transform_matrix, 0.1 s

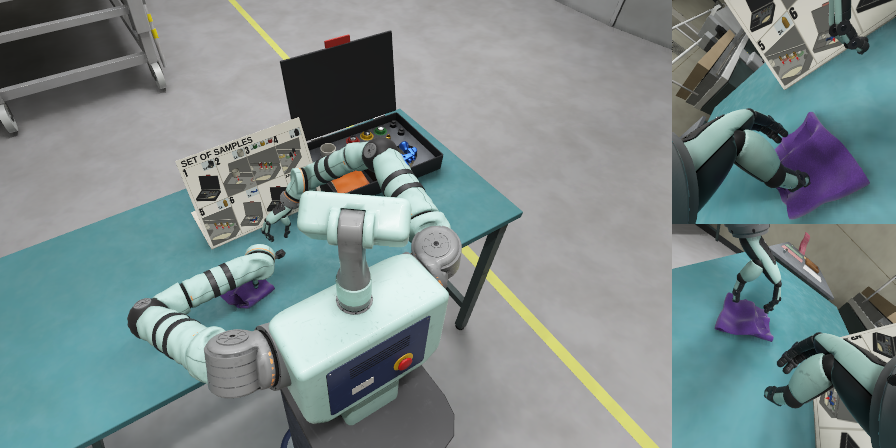R 526 -52 77, -17 5 -98, 26 97 0, 30, tips 12 18 104, 17 61 105, 4 60 105. L 442 96 55, 0 -4 -100, -90 -43 2, 56, tips 13 -5 105, 18 -73 105, 3 -74 105. Base. Camera -364 270 1180, 57 -34 -75, -51 -86 0
right matrix: -0.951 0.255 -0.172 0.526 0.251 0.967 0.047 -0.052 0.179 0.001 -0.984 0.077; gripper: 0.030; thumb: 0.012 0.018 0.104; index: 0.017 0.061 0.105; middle: 0.004 0.060 0.105
left matrix: 0.427 -0.904 0.000 0.442 -0.904 -0.426 -0.039 0.096 0.036 0.017 -0.999 0.055; gripper: 0.056; thumb: 0.013 -0.005 0.105; index: 0.018 -0.073 0.105; middle: 0.003 -0.074 0.105
base: 0.000 0.000 0.000

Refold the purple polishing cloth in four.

right matrix: -0.951 0.255 -0.172 0.525 0.251 0.967 0.047 -0.052 0.179 0.002 -0.984 0.077
left matrix: 0.342 -0.940 -0.005 0.442 -0.939 -0.341 -0.039 0.098 0.035 0.018 -0.999 0.056; index: 0.018 -0.074 0.105; middle: 0.003 -0.073 0.105
